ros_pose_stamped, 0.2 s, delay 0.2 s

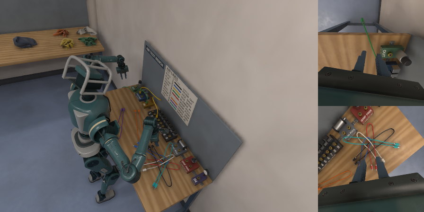R 336 -380 288, 26 -16 -95, -54 -84 0, 27. L 486 506 139, 11 -11 -99, 97 -21 14, 27. Base. Camera -137 -939 1344, 44 56 -70, 85 -50 13
right_pose: {position: {x: 0.3364, y: -0.3804, z: 0.2879}, orientation: {x: 0.949, y: -0.275, z: 0.147, w: 0.043}}
right_gripper: {position: 0.0268}
left_pose: {position: {x: 0.4855, y: 0.5062, z: 0.1394}, orientation: {x: 0.778, y: 0.623, z: 0.009, w: 0.080}}
left_gripper: {position: 0.0268}
base: {forward: 0.0000, left: 0.0000, turn_left: 0.000}

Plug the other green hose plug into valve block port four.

right_pose: {position: {x: 0.3365, y: -0.3803, z: 0.2879}, orientation: {x: 0.949, y: -0.275, z: 0.147, w: 0.043}}
left_pose: {position: {x: 0.4820, y: 0.5273, z: 0.1130}, orientation: {x: 0.629, y: 0.770, z: -0.049, w: 0.096}}
base: {forward: -0.0001, left: -0.0002, turn_left: 0.000}
